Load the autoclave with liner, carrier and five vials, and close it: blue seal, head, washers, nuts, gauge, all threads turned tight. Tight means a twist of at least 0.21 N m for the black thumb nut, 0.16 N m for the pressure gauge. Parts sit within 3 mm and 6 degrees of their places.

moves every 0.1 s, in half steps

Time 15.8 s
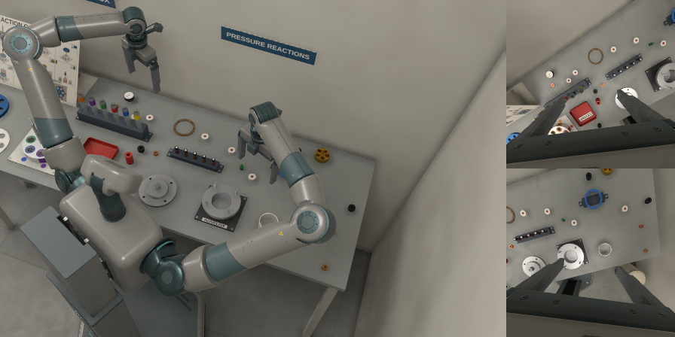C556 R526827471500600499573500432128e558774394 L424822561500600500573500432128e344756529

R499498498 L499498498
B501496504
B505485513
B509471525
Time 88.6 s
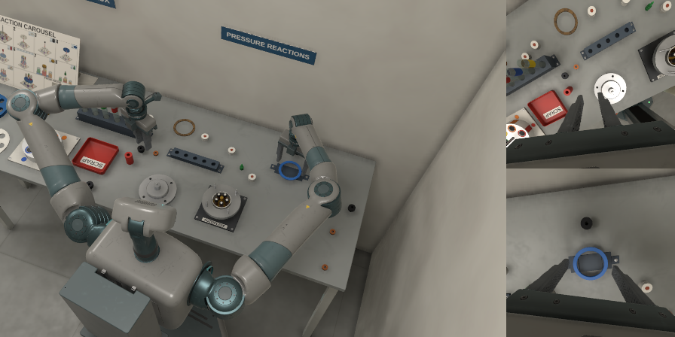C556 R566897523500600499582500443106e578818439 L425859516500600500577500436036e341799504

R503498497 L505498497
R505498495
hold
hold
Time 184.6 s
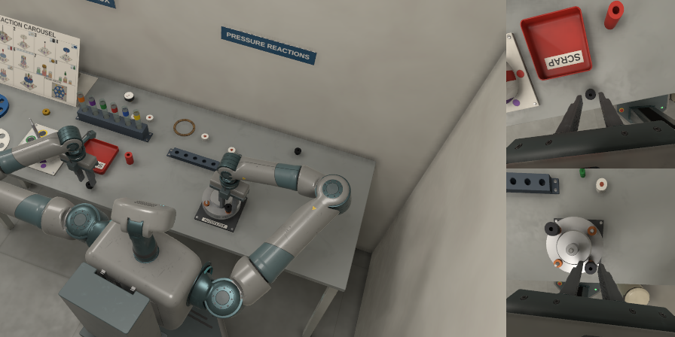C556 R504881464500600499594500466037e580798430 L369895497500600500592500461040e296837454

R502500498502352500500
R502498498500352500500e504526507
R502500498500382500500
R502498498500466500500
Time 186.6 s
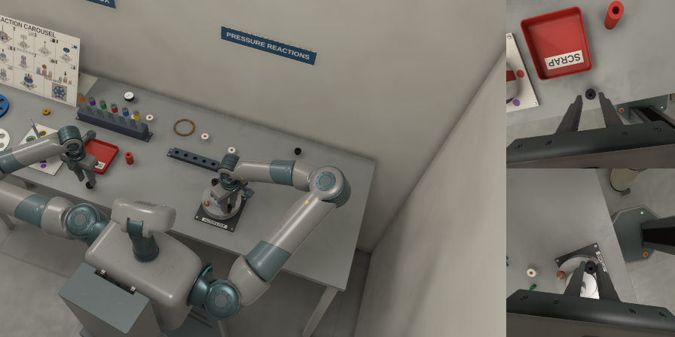C556 R504882464499600501418500443027e574782427 L369895497500600500592500461040e296837454

R502498498500648500500e468454495
R502498498500648500500
R502498498500650500500e460448495
R502498498498652500500
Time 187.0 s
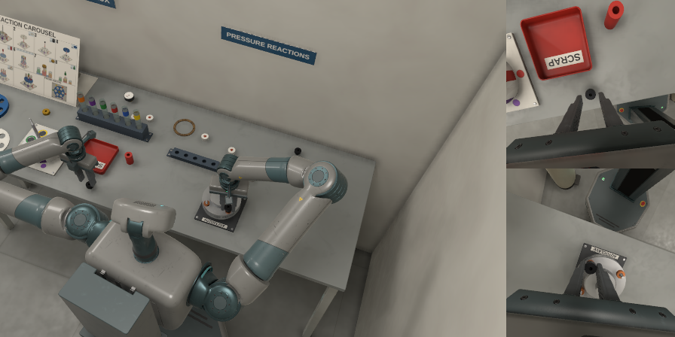C556 R504882464500600501403500525027e569774426 L369895497500600500592500461040e296837454

R501498496498654500500e452444494
R501498496500654500500
R501498496500656500500
R501498496500656500500
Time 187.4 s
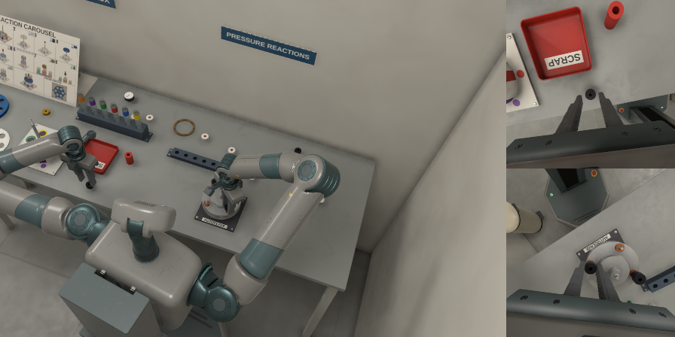C556 R504882464501600500459500591027e560764425 L369895497500600500592500461040e296837454

R499498496500656500500e429442495
R499498496500636500500
R500498498500590500500
hold
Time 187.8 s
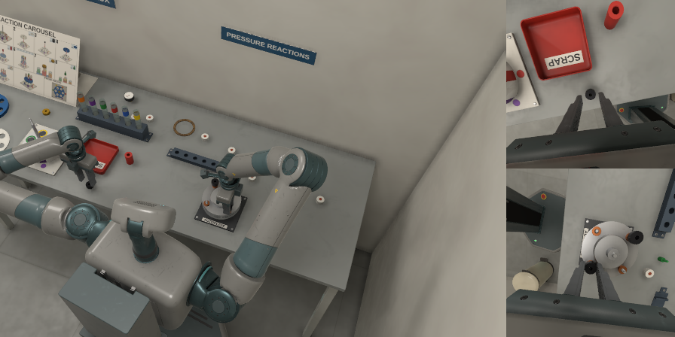C556 R504882464501600500536500593027e550756423 L369895497500600500592500461040e296837454

hold
hold
hold
hold
R500498498500450500510
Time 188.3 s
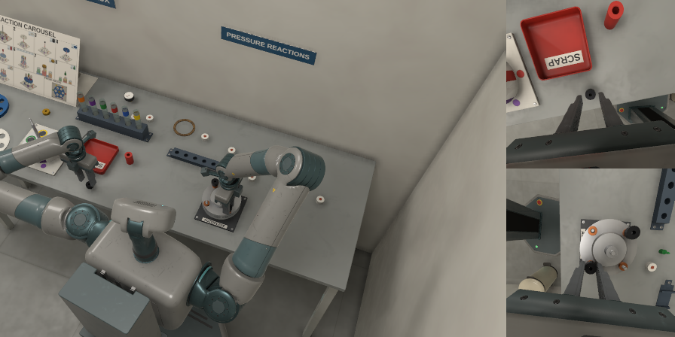C556 R504882464501600500542500591027e549755423 L369895497500600500592500461040e296837454

R500496498500400500509
R502488498500360500500
R503482497500348500500
R502478498502346500500e561552499
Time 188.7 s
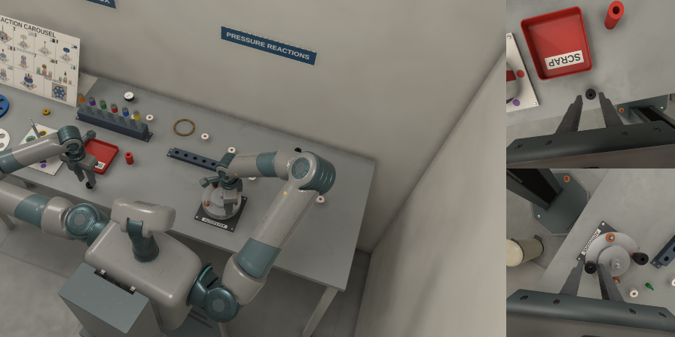C556 R504881464501600500488500599036e559762424 L369895497500600500592500461040e296837454

R500478498502346500500e553550501
R500484498502346500500e548550504
R502490498500346500476e547556508
R502496498500346500500e541558511
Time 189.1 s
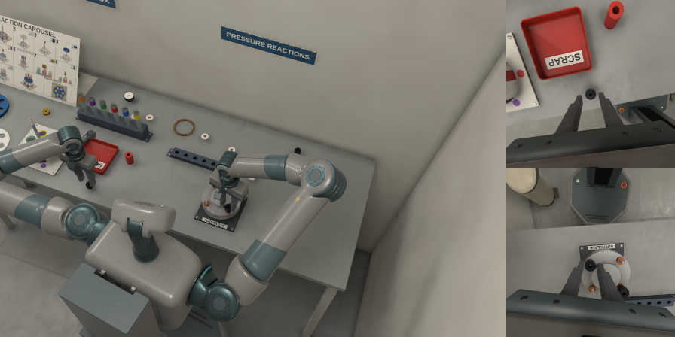C556 R504877464500600501410500543019e568771424 L369895497500600500592500461040e296837454

R502498498500346500500
R500500498502348500500
R500500498502350500500e531550510
R500500498502350500500
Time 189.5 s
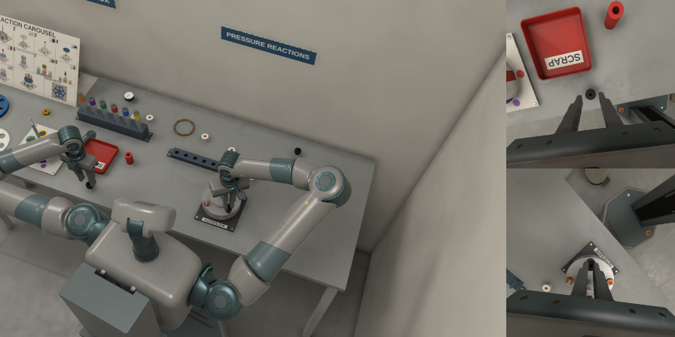C556 R504877464500600501410500457012e574780426 L369895497500600500592500461040e296837454

R502498498500352500500
R501498496500352500500e521546510
R502498498500354500500
R501498496500352500500
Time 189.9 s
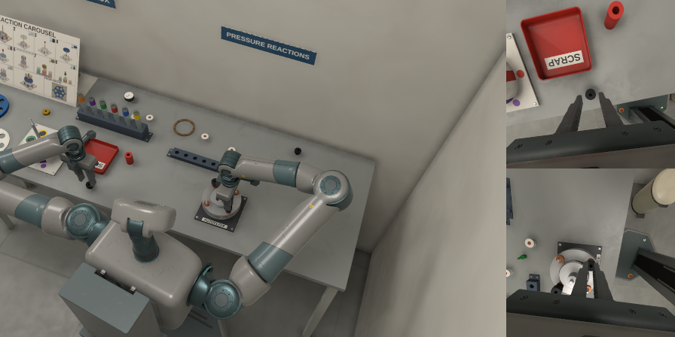C556 R504877464499600500473500404012e578788427 L369895497500600500592500461040e296837454

R501500496500352500500e513542512
R502500498500352500500
R502500498502352500500
R500500498502354500500e506536511
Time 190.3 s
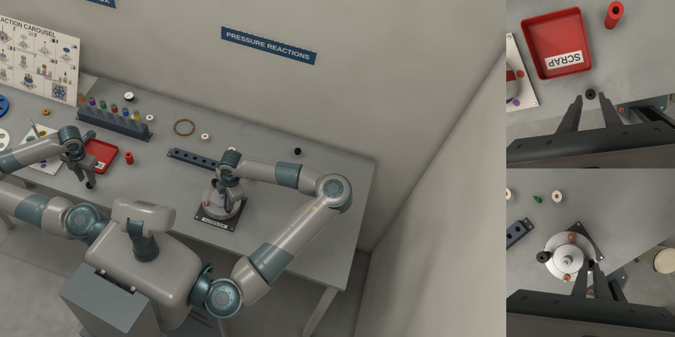C556 R504877464499600499555500417012e580795429 L369895497500600500592500461040e296837454

R501498496500352500500
R502498498500352500500
R502500498500352500500e503536512
R502506498502388500500
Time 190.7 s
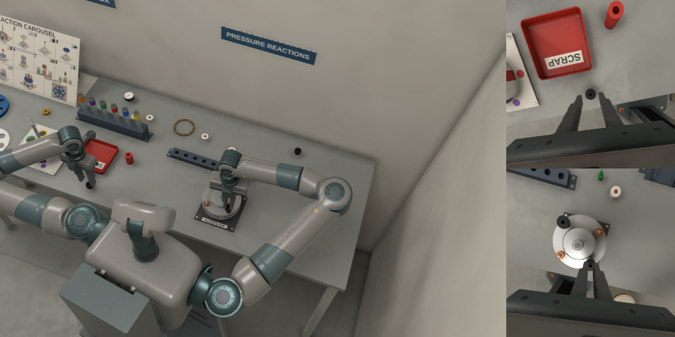C556 R504877464500600499599500487012e581801430 L369895497500600500592500461040e296837454

R502514498502476500500
R499520496500566500500e497496503
R500522498500624500500e494486501
R500526498498646500500e492484502
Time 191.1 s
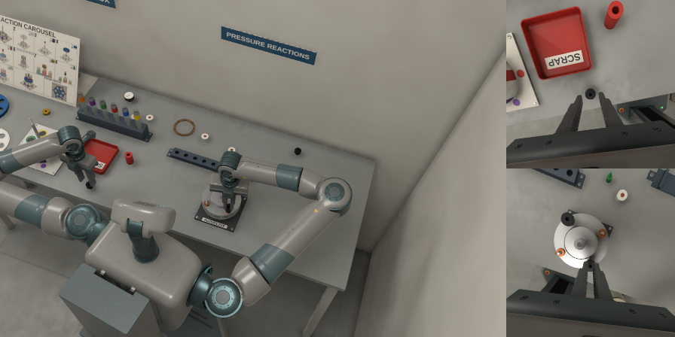C556 R504878464500600500597500477013e581800431 L369895497500600500592500461040e296837454

R500532498498652502500e492490502
R500534498498654502500e494490501
R500534498498652502500e494490501
R500534498498652502500e496486499
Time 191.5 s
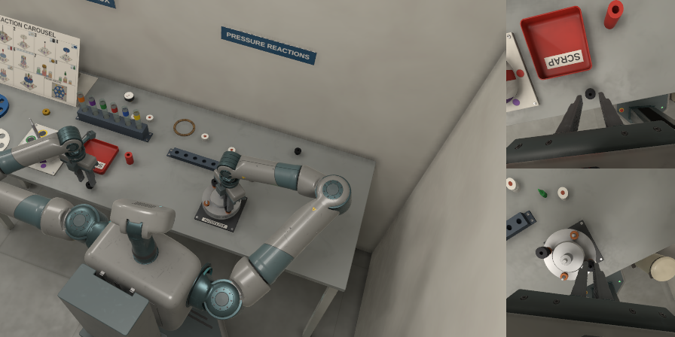C556 R504878464500600500546500411013e580795430 L369895497500600500592500460040e296836455

R500534498500652502500e494486499
R500534500500654502500e492488502
R500534500500654502500e490484502
R502534500500654502500e492480500
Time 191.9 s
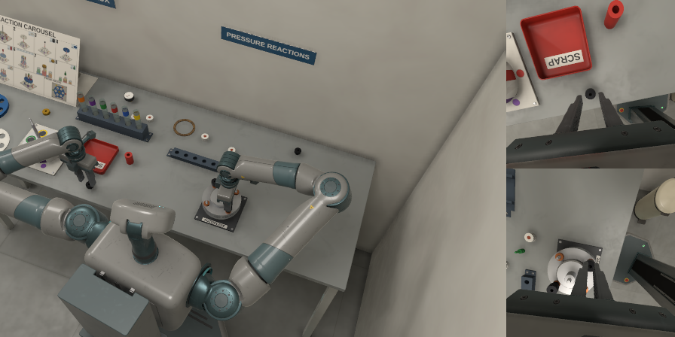C556 R504878464500600500462500408013e578790429 L369895497500600500592500461040e296837455

R502534500500654502500e486478501
R500534500500654502500e486476501
R500534498502654502500e482476504
R500534500502656502500e479474505
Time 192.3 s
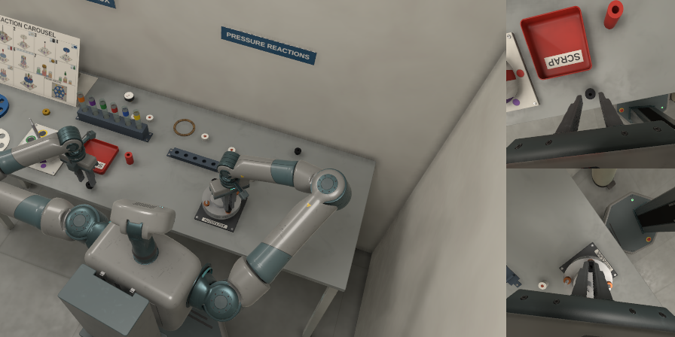C556 R504878464500600500405500469012e575783427 L369895497500600500592500460040e296837455

R500534500502656502500e477474505
R500534502502656502500e474470504
R500534502502656502500e469470507
R500534500500656500500e465466508
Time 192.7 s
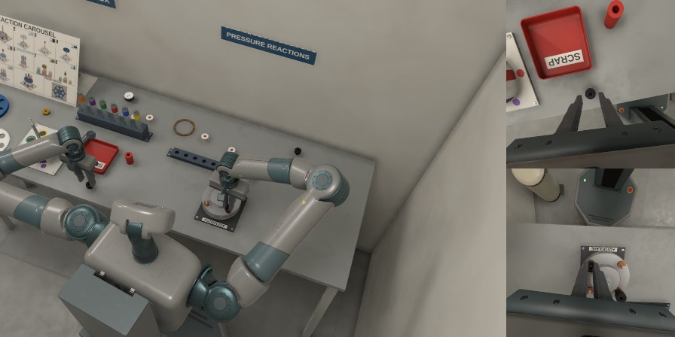C556 R504878464500600500415500553011e571776426 L369895497500600500592500461040e296837455

R500534502502656500500e459466509
R500534502500638500500e461470511
R504534499502592500500
hold
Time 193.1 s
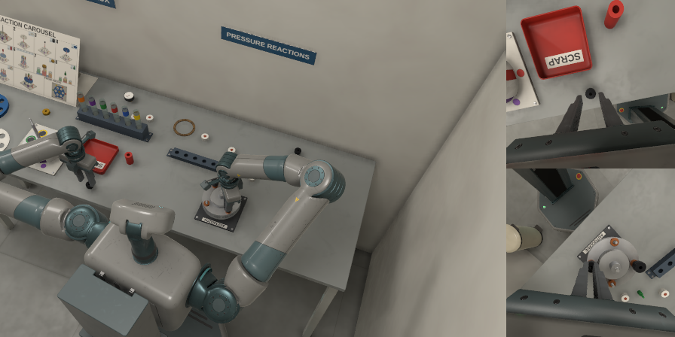C556 R504878464500600500475500597013e566770425 L369895497500600500592500461040e296837455

hold
hold
hold
R502526502 L503516503
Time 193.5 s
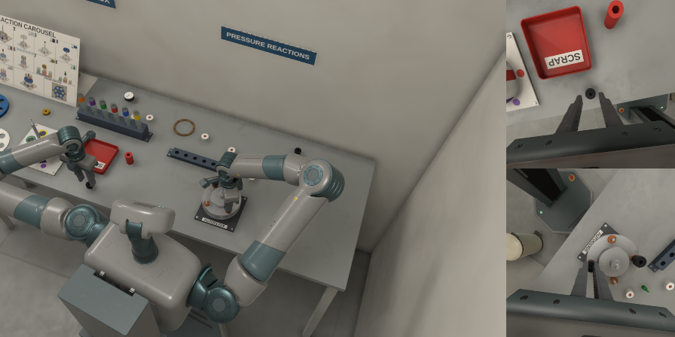C556 R504878464501600500481500598013e566769424 L369895497500600500592500461040e296837455

R502516502 L504532507
R502504502 L504542507
R504490501 L503538503
R509468502 L502526500
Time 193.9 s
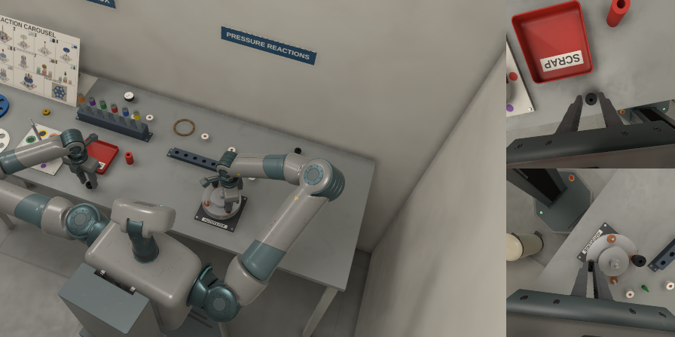C556 R504878464501600500481500598012e566769424 L369902498500600500592500461040e296836455

R518444498502500500512 L501514496502500500470
R537434492500492500500
R565440488500482500512 L501502496
R597454487500474500500
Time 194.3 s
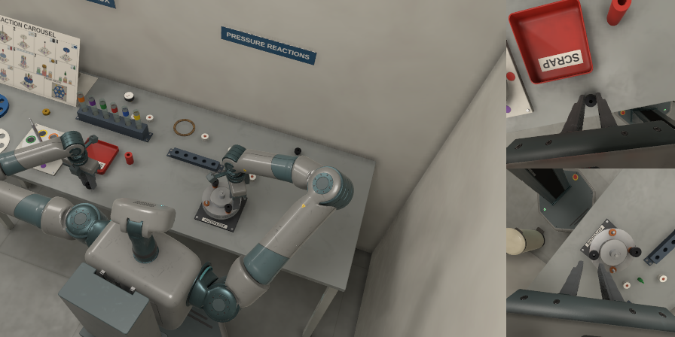C556 R511868463501600500476500597036e571766416 L369903498500600501592500461027e296836455

R622468487500466500500 L502496498
R636478484500462500500 L508476498500498500500
R642482483500460498500e580546409 L517450502500494500500
R642482483502460498500e572546408 L541428509500488500500
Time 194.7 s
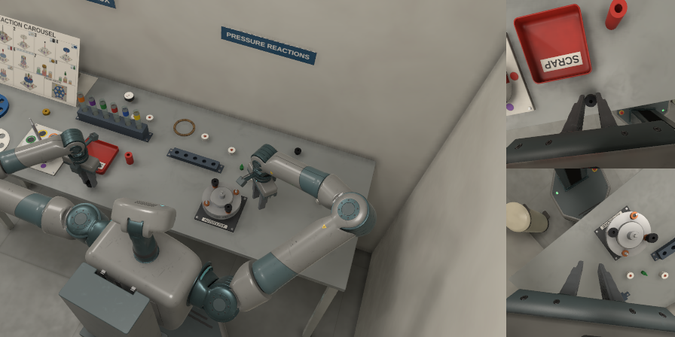C556 R533864461500600500455500589036e586773401 L371898498500600501593500462027e297836455

R642482483502460498500e562546410 L565420516500480500500
R642484483500460498500e557550416 L597426524500472500500
R644486485500460498500e548550422 L619440527498466500500
R638486484500462498500e540546430 L634456524500462500500
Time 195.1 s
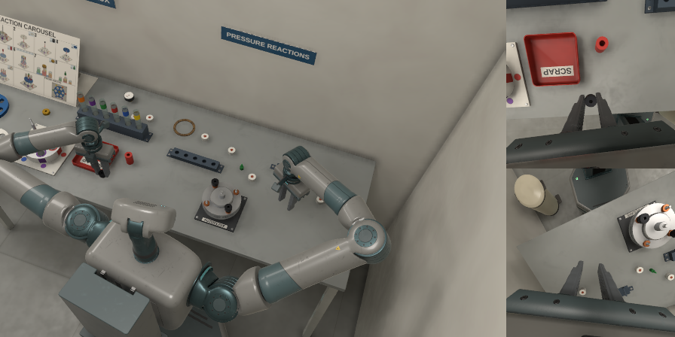C556 R557861459500600501436500577036e596781386 L387887503500600500598500478027e305830473

R628484484500464498500e533540437 L639470518500460500500
R607486485500468498500e524532452 L642478512500458500500
R583488488502476498500 L643482507500458498500
R552494493502484498500 L643484499500458498500e633448610
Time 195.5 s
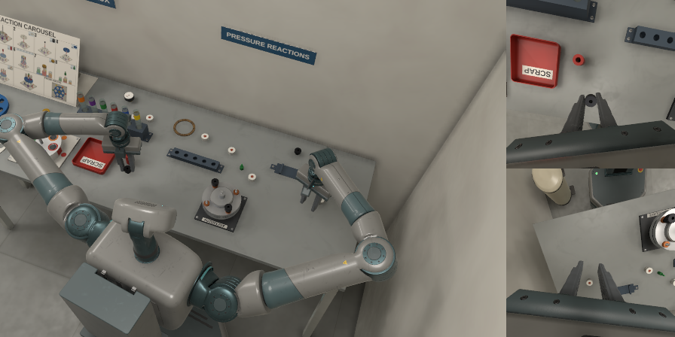C556 R574859457500600501423500564036e601788376 L411883505499600500600501502027e324821496

L643484491502458498500e638450598
L642484483502458498500e644450587
R500498498500500500500 L642484475502458498500e646454576
L640484465500458498500
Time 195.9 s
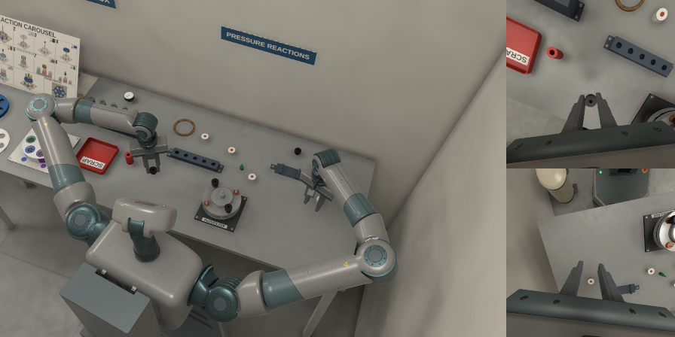C556 R576859457500600501422500563036e601788375 L435881503499600500597501526027e348813512

L638484455500458498500
L633484444500458498500
L629484435502460498500
L623484426500460498500e656458519
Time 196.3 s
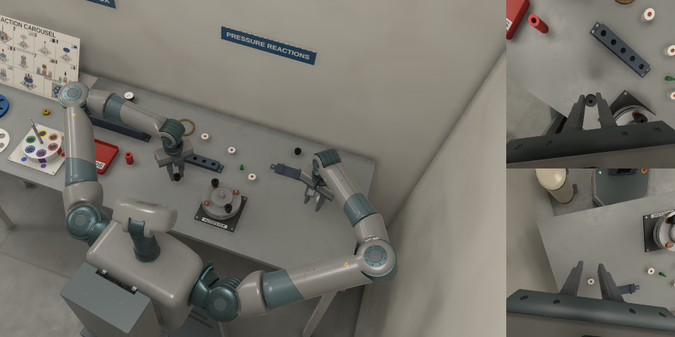C556 R576859457500600501422500563036e601788375 L457878494499600500588501548027e374806520

L618484421500460498500
L609486417500460498500
L596486417500462498500
L574488428500470498500
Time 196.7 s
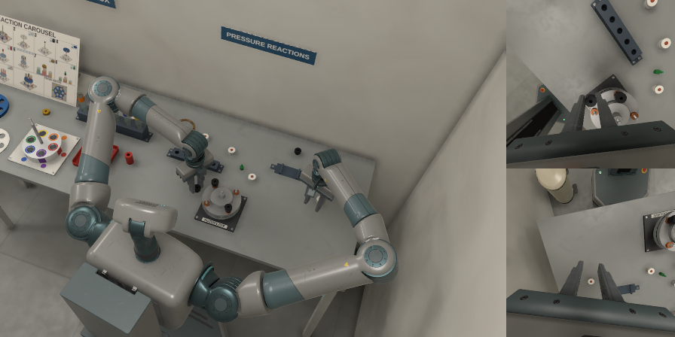C556 R577859457500600501422500563036e601788375 L476876480499600500575500567027e400798521

L553490443500478498500e578444475
L534494460500484498500e553398453
L518494478e531402454
Le514440470
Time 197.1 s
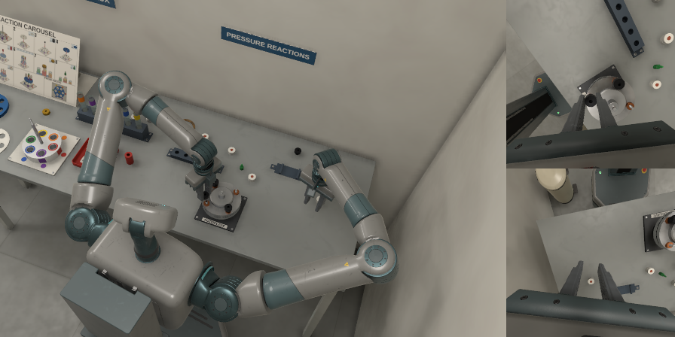C556 R576859457500600501422500563036e601788375 L482875473500600500568500573027e411785515

hold
hold
hold
hold
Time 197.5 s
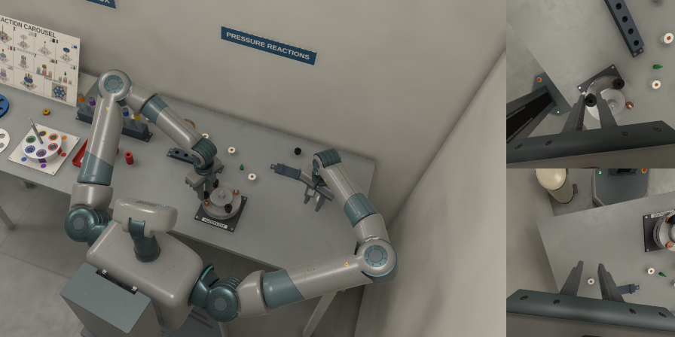C556 R576859457500600501422500563036e601788375 L482875474500600500568500573027e411783513

hold
hold
R494496499 L494500499
L494500499
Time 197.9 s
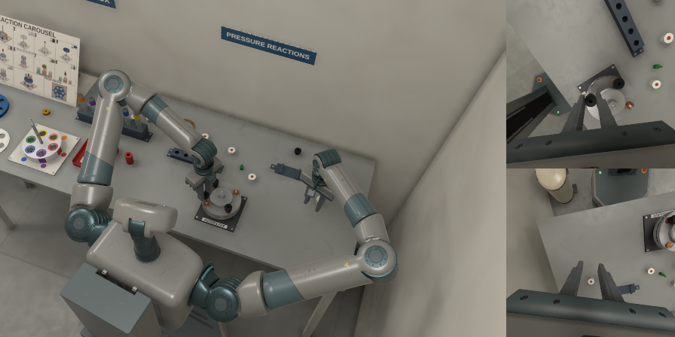C556 R576859457500600501422500563036e601788375 L482875474500600500568500573027e411783513

hold
hold
R498498498
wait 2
L501498496
L504500491e514488491
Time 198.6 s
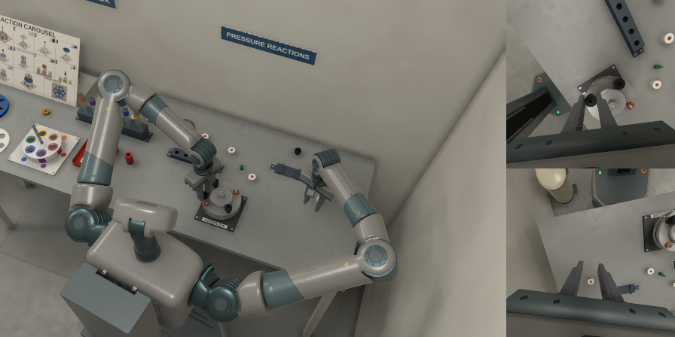C556 R576859457500600501422500563036e601788375 L481875474500600500568500573027e411783513

L508502488e519480485
L506502489e519478484
L504504491e514486489
L501508496e511492494
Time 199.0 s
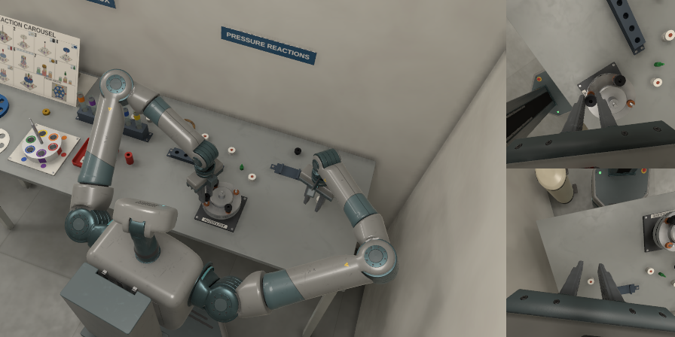C556 R576859457500600501422500563036e601788375 L483876472500600500568500573027e414779511

L498514498e509496496
L498516500e509496496
L498516498e509494494
L498516498e511494494
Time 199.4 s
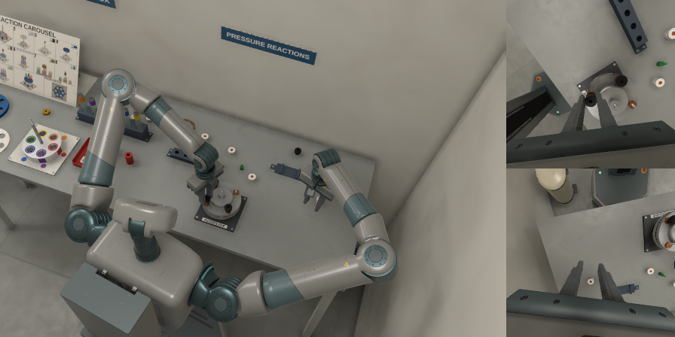C556 R576859457500600501422500563036e601788375 L483879472500600500568500573027e415778510

L498512498500530500500e507506503
L500506500500580500500e503526514
L502502500500622500500
L502502500500642500500
